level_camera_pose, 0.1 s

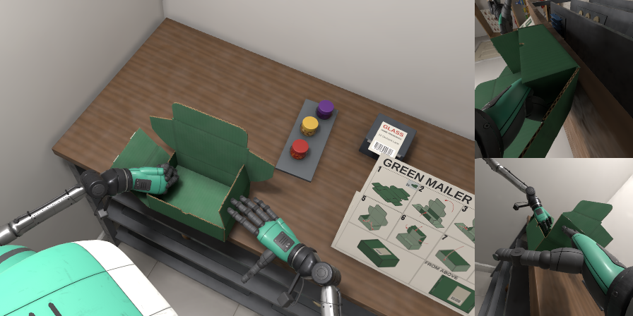R 88 1058 412, -42 82 38, -59 -57 57, 96, tips 107 1 80, 27 144 97, 4 154 101, -17 144 98, -38 123 85. L -135 1081 608, 36 51 78, -91 1 41, 0, tips 12 -37 124, 25 -48 125, 7 -49 123, -10 -43 56, -22 -41 51. Base. Camera 1124, 4 85 52, 100 -5 0
R522764353458582538441443557096t500500500i500500500m500500500r500500500l500500500 L466770402536551578409501541000t500500500i500500500m500500500r500500500l500500500 B500500500

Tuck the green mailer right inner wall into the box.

R518767356457584534436446554096i500503496 L466773402538547579410501543000t507469486i494515493m498509495
